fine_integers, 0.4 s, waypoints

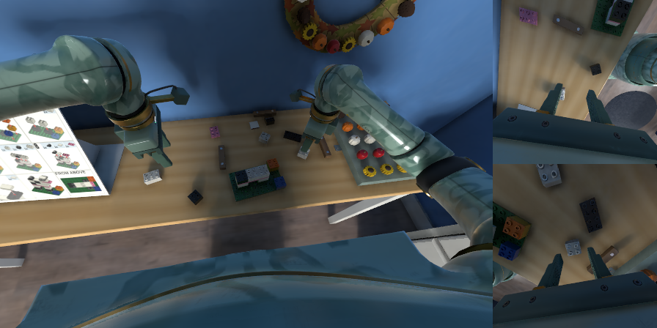R 464 -245 67, 0 -1 -100, 81 -59 0, 47. L 414 153 169, 1 -1 -100, -99 -14 -1, 47. Base. Camera 166 -8 529, 47 -6 -88, -13 -99 0
46444,-24479,6682,27950,14207,-21,4735,41353,15313,16879,23665,-20615,217,4654,0,0,0

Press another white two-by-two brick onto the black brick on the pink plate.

46368,-24538,5939,27967,14237,-4,4735,42032,19496,18046,23687,-20647,89,4654,0,-5,-1
